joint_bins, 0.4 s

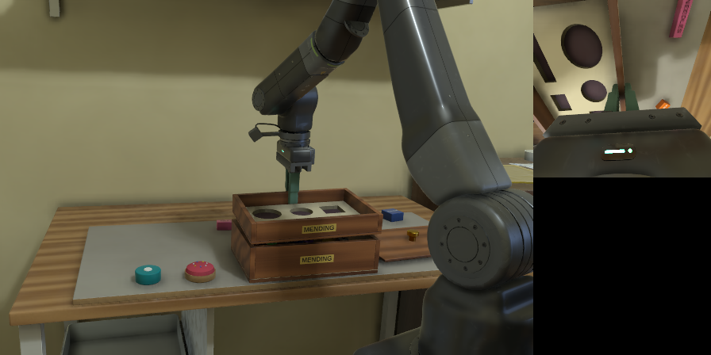R joints -2 38 83 -3 57 -69, 584 -51 131, 4 -4 -100, 96 -29 5, 10. Torso joints 453. Base. Camera -307 580 421, 82 -52 -22, -53 -85 4

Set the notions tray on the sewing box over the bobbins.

129 129 129 132 124 126 0 128 128 128 128
